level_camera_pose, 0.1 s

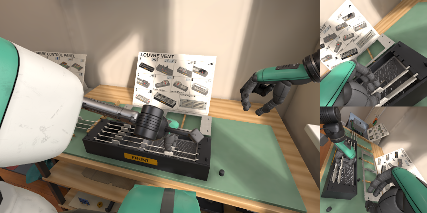R 241 237 373, -13 98 13, -74 -19 64, 15, tips 15 32 124, 23 61 125, 6 62 125, -10 41 66, -21 39 60. L 29 403 406, 2 99 11, -35 11 -93, 10, tips 15 -35 123, 23 -60 125, 6 -60 125, -10 -41 63, -22 -40 57. Base. Camera 499, -1 52 85, 100 1 0
R560559343487598513426481564015t500500500i500500500m500500500r500500500l500500500 L507601351502599511465511407010t500500500i500500500m500500500r500500500l500500500 B500500500

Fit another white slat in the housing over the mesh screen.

Rl499500499 L506597352502599511465511407015t499506501i500499500r500500501l500500501
